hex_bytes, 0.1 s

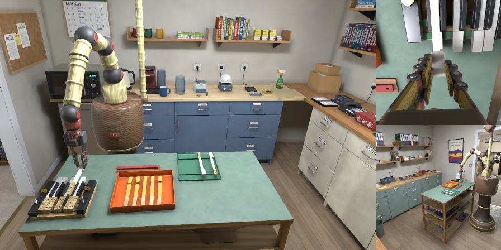R -533 723 1051, 1 100 2, -100 1 -9, 21. Base. Camera 853, 1 42 91, 100 -2 0

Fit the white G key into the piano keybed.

85B8F7833800800800E93800800800
